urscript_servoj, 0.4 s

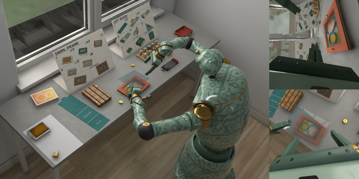R joints 103 36 -67 115 -146 107 13, 595 -97 163, 48 24 -85, 44 -90 0, 110. L joints 110 48 -113 112 -49 -18 -138, 626 60 106, 57 -80 -18, 5 25 -97, 1. Torso joints 132. Base. Camera 135 1413 1542, 23 -66 -71, -91 -41 9
servoj([1.7950, 0.6333, -1.1667, 2.0023, -2.5504, 1.8677, 0.2344]) # right
rq_move(0) # right
servoj([1.9194, 0.8427, -1.9755, 1.9568, -0.8623, -0.3159, -2.4137]) # left
rq_move(252) # left
set_torso([0.132])
set_base([0.000, 0.000, 0.0000])

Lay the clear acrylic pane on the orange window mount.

servoj([1.8299, 0.8391, -1.9285, 1.9253, -0.9761, -0.3033, -2.3877]) # left
rq_move(254) # left
set_base([0.000, 0.000, 0.0001])
